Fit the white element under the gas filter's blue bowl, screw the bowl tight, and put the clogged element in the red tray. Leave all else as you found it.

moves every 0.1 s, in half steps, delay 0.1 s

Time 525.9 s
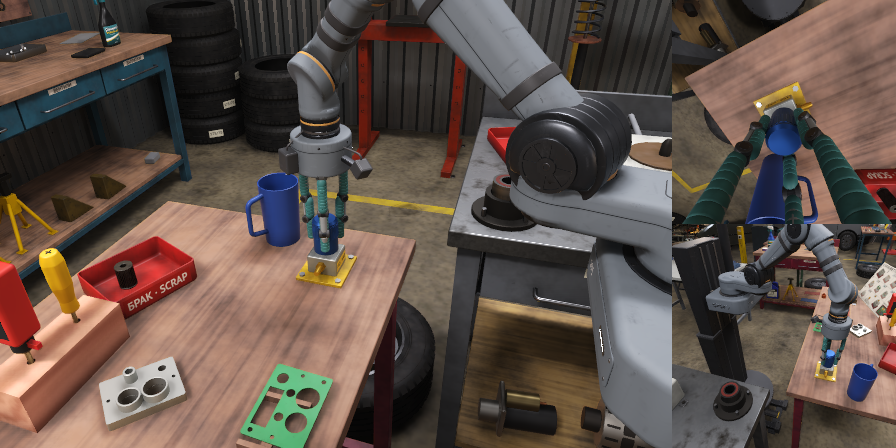C530 R495624450500600500480500402043e525509422

R500500500500608500500
R500500500500606500500
R500500500500606502500
R500500500500608502500e498508486
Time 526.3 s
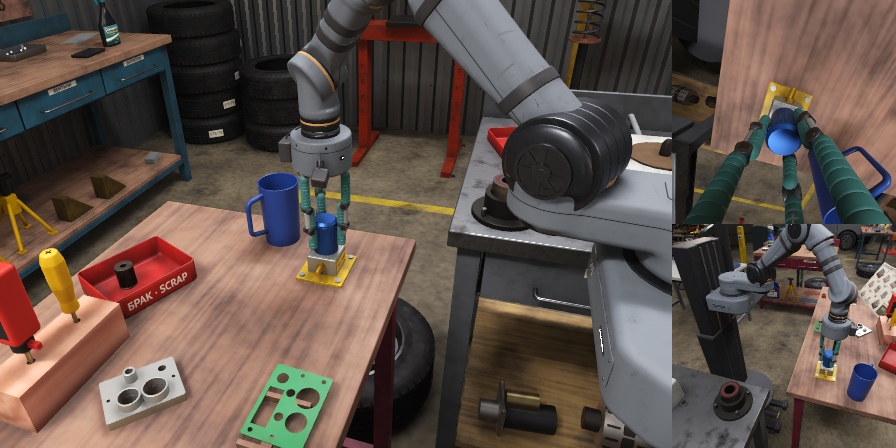C530 R495624450500600500415500448043e525509420

R500500500500608500500
R500500500500606500500
R500500500500606502500
R500500500500606502500
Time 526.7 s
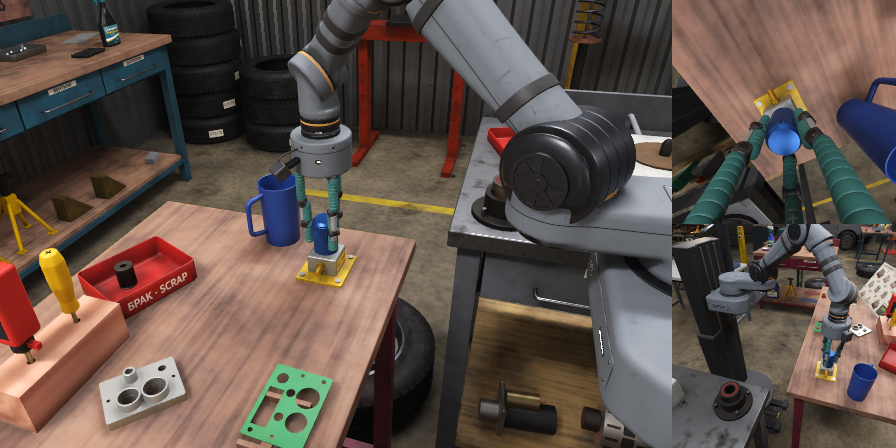C530 R495624450500600500404500527043e524511417

R500500500500608500500
R500500500500608500500
R500500500500606502500
R500500500500606502500
